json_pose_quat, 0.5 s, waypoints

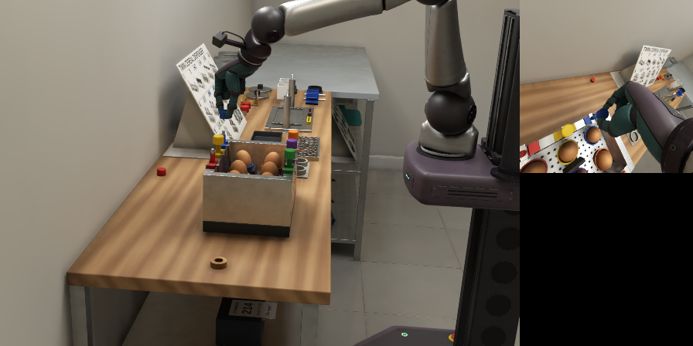R 590 124 220, 8 7 -99, 63 -77 -1, 10, tips 15 29 124, 15 63 125, 7 45 63, -10 42 56, -22 42 51. Base. Camera 375 1628 593, 8 -94 -33, -99 -10 3
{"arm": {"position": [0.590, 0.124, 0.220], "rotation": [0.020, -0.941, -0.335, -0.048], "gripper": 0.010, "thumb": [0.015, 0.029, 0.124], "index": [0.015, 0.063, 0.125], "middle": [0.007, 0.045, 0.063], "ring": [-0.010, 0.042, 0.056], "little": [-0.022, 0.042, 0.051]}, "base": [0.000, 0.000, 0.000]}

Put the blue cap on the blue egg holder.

{"arm": {"position": [0.593, 0.121, 0.204], "rotation": [0.019, -0.941, -0.334, -0.050], "gripper": 0.000, "thumb": [0.017, 0.039, 0.122], "index": [0.017, 0.053, 0.122], "little": [-0.021, 0.042, 0.051]}}
